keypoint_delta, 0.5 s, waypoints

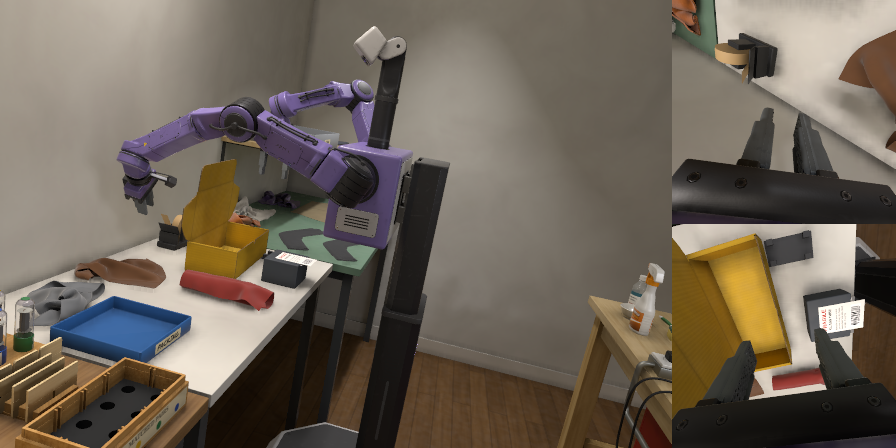R -160 242 1678, 0 100 0, 97 0 -23, 65. L -501 379 1529, -3 77 64, -18 62 -76, 25. Base. Camera 554, 4 22 98, 99 -17 0

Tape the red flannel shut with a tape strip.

R500500500 L515531621499499500499499500 B500500500
